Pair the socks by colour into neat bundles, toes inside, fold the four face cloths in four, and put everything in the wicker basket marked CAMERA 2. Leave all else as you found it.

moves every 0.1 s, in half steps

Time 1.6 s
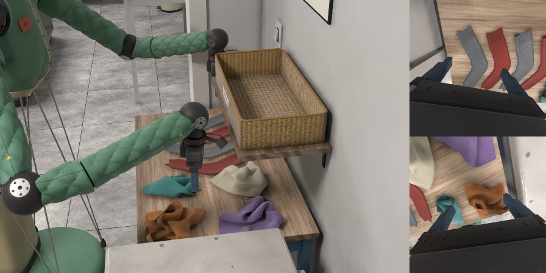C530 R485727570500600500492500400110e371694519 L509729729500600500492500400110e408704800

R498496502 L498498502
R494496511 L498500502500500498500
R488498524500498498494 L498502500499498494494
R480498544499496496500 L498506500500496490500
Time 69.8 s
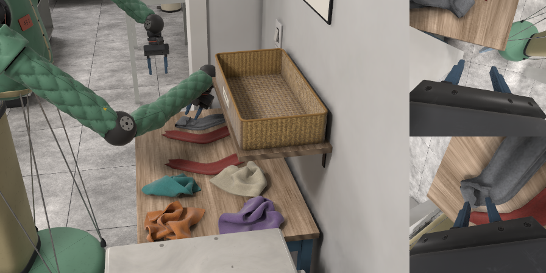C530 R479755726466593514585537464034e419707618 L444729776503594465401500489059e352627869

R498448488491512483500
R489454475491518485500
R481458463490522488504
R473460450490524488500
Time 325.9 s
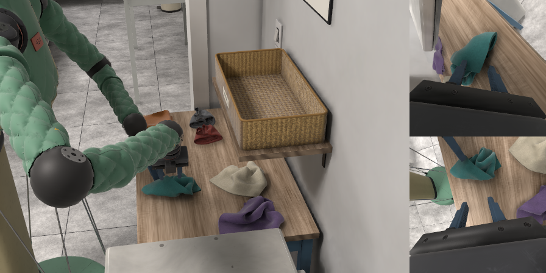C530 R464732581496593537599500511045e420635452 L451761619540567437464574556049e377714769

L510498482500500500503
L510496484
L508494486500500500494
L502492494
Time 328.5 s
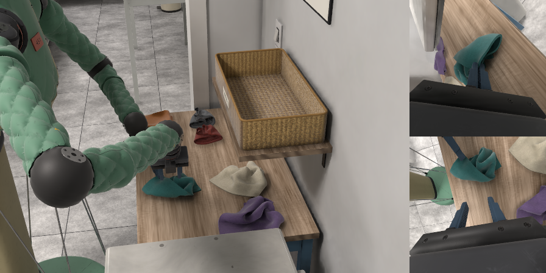C530 R464731581496593537599500511045e420635452 L452759619540567438464574557002e379714768

L498476502506498504500
L498462504510496506500
L500456506512494508500
L502450506512494508500
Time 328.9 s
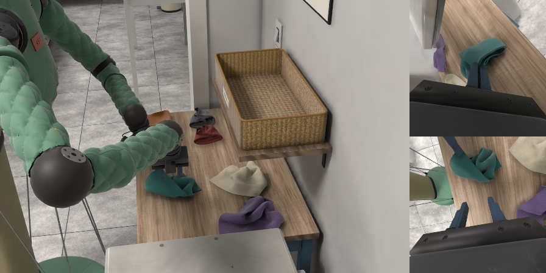C530 R464731581496593537599500511045e420635452 L452752619538573444458568560002e383713767

L502448508514494510500
L500446508512490512500e534498482
L502444510510486514500
L504446512506482518500
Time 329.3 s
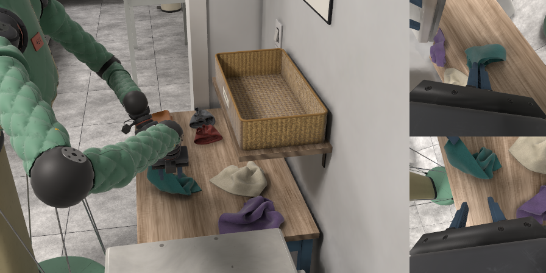C530 R464731581496593537599500511045e420635452 L453741621536581453447559561002e389712765

L506442514504480520500
L508442516504480520500
L510440516504480520500
L508440516504480520500
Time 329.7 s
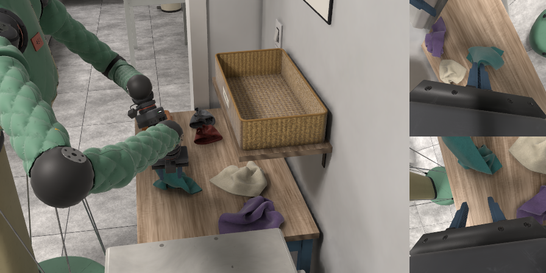C530 R464732581496593537599500511045e420635452 L455728624530587460431549553002e396711762

L510438518504478520500
L510440520504478520500
L510438520504478520500
L508442518504480520500
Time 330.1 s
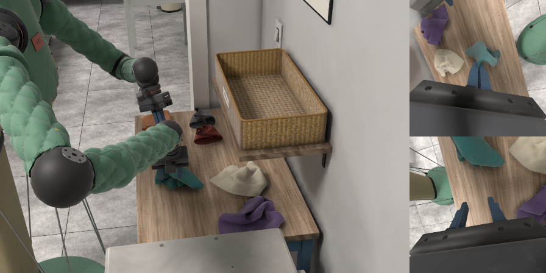C530 R464731581496593537599500511045e420635452 L457716628523591466417536542002e404709758

L510444518502480518500e532496476
L508444518498478518500
L508444518494476518500
L508446520492478516500
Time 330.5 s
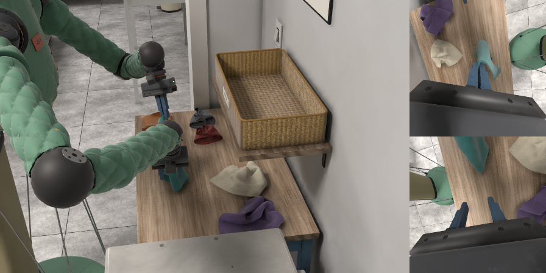C530 R464731581496593537599500511045e420635452 L460704632516593467407525527002e409708755

L508446520492478516500
L508446518492478516500
L508446518492478516500e524480504
L508448518492478516500e530464518
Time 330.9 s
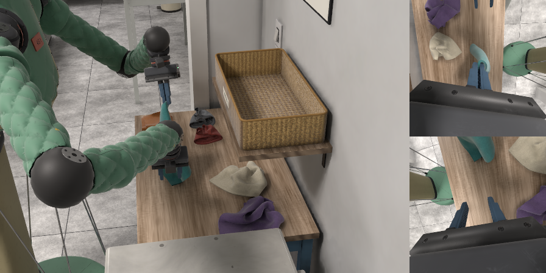C530 R464731581496593537599500511045e420635452 L462693635510593464402515510002e412706755

L510446520492476516500e528464520
L508448520490476516500e524464520
L508452520490478516500e522458526
L506460516492484514500e518468518
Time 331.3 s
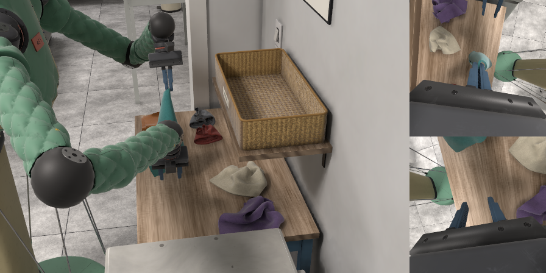C530 R464731581496593537599500511045e420635452 L464683639506591459400504493002e417697760

L504468512496488510500
L500484506498492506500
L498492502
hold
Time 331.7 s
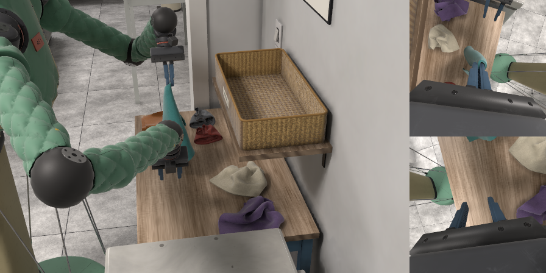C530 R464731581496593537599500511045e420635452 L465680640505591458401500489002e418695761

hold
hold
hold
hold
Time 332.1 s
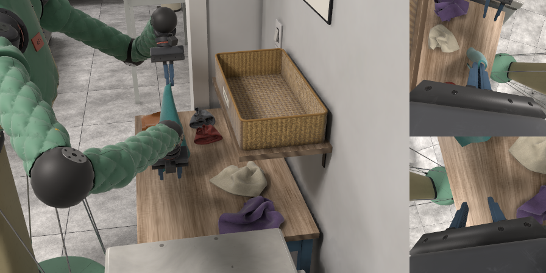C530 R464731581496593537599500511045e420635452 L465680640505591458401500489002e418695761

hold
hold
hold
hold
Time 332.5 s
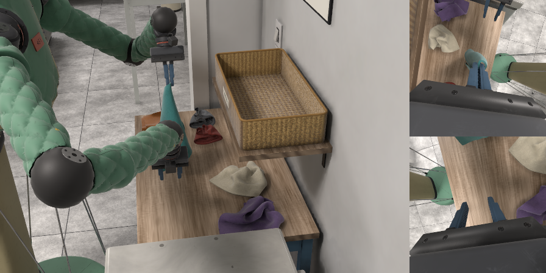C530 R464731581496593537599500511045e420635452 L465680640505591458401500489002e418695761

hold
hold
hold
hold
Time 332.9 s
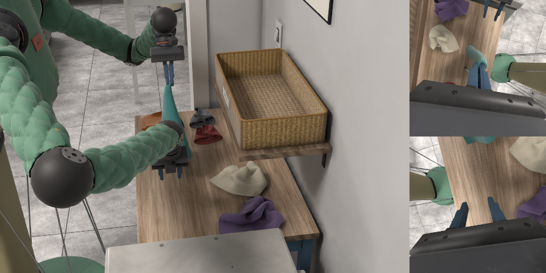C530 R464731581496593537599500511045e420635452 L465680640505591458401500489002e418695761

hold
hold
hold
hold
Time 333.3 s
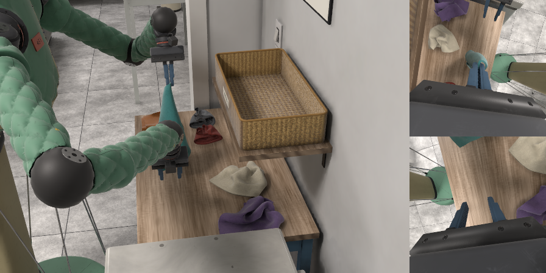C530 R464731581496593537599500511045e420635452 L465680640505591458401500489002e418695761

hold
hold
hold
hold
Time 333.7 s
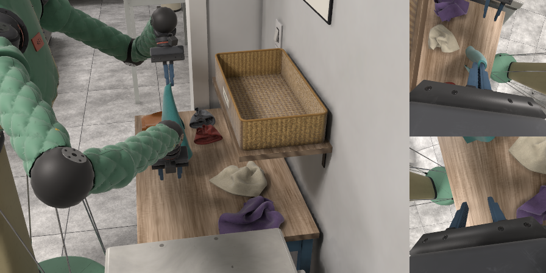C530 R464731581496593537599500511045e420635452 L465680640505591458401500489002e418695761

hold
hold
hold
hold
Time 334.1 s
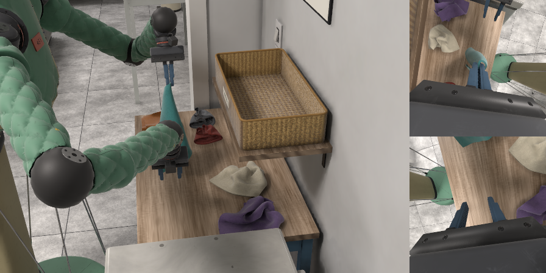C530 R464731581496593537599500511045e420635452 L465680640505591458401500489002e418695761

hold
hold
hold
hold
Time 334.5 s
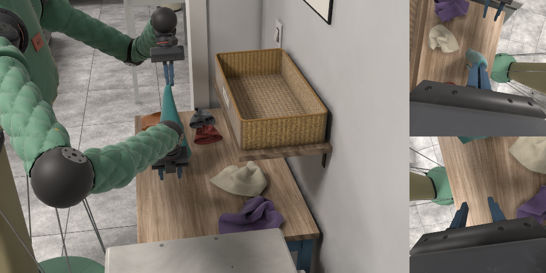C530 R464731581496593537599500511045e420635452 L465680640505591458401500489002e418695761

hold
hold
hold
hold
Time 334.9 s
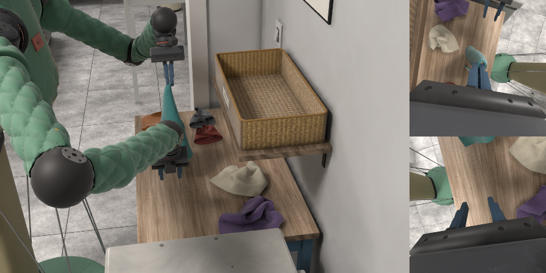C530 R464731581496593537599500511045e420635452 L465680640505591458401500489002e418695761

hold
hold
hold
hold
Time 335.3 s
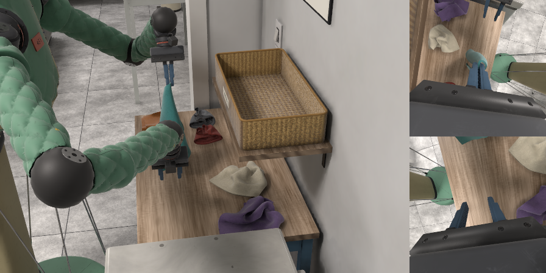C530 R464731581496593537599500511045e420635452 L465680640505591458401500489002e418695761

hold
hold
hold
hold
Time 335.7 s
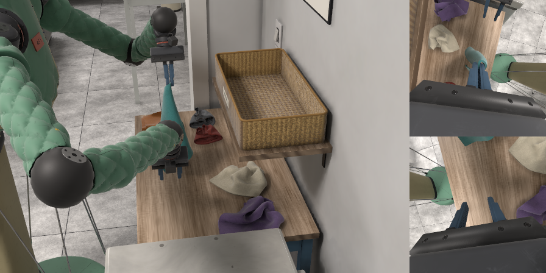C530 R464731581496593537599500511045e420635452 L465680640505591458401500489002e418695761

hold
hold
hold
hold
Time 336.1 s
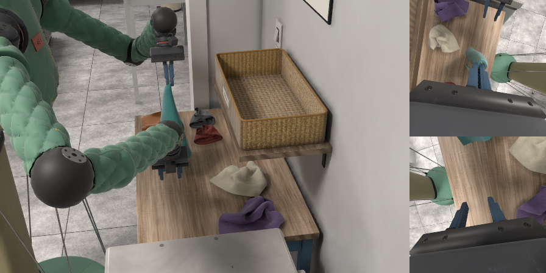C530 R464731581496593537599500511045e420635452 L465680640505591458401500489002e418695761

hold
hold
hold
hold
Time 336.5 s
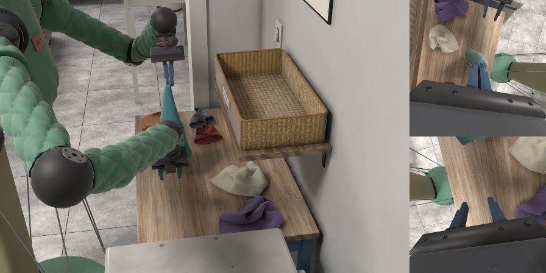C530 R464731581496593537599500511045e420635452 L465680640505591458401500489002e418695761

hold
hold
hold
hold
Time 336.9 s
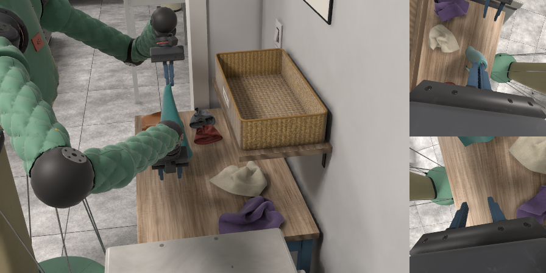C530 R464731581496593537599500511045e420635452 L465680640505591458401500489002e418695761

hold
hold
hold
hold
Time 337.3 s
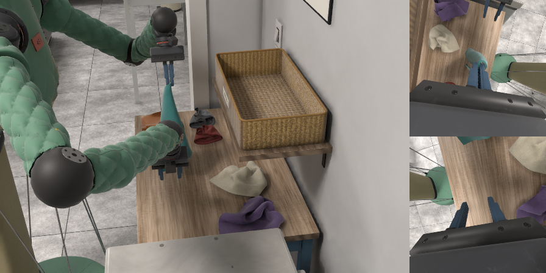C530 R464731581496593537599500511045e420635452 L465680640505591458401500489002e418695761

hold
hold
hold
hold
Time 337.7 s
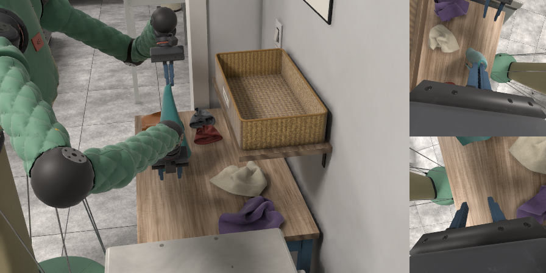C530 R464731581496593537599500511045e420635452 L465680640505591458401500489002e418695761

hold
hold
hold
hold
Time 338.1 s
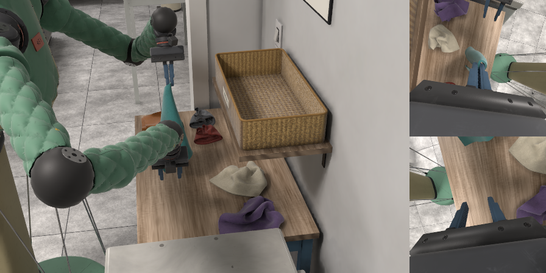C530 R464731581496593537599500511045e420635452 L465680640505591458401500489002e418695761

hold
hold
hold
hold
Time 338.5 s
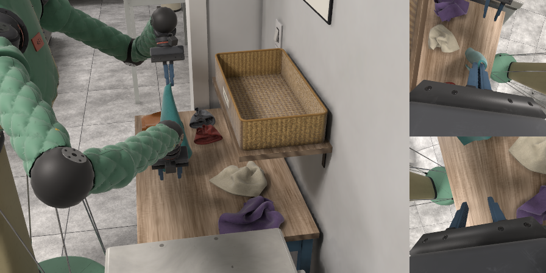C530 R464731581496593537599500511045e420635452 L465680640505591458401500489002e418695761

hold
hold
hold
hold
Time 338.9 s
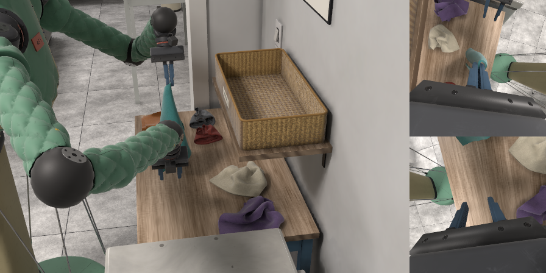C530 R464731581496593537599500511045e420635452 L465680640505591458401500489002e418695761

L496498506504500500500e512484504
L496498512512500500500e524466512
L496496516520500502500e538444516
L496496518524500504500e548428518
